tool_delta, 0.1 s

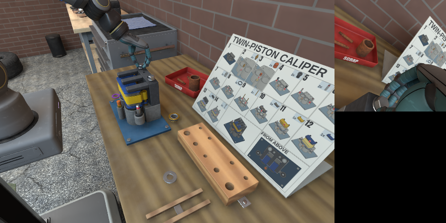R -101 277 629, -1 100 0, 100 1 3, 10, tips 12 29 104, 20 51 105, 5 51 106. Base. Camera 457, -2 62 79, 100 3 0

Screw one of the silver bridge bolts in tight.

R502500500498500577490t504516494i499493498m500491496 B500500500
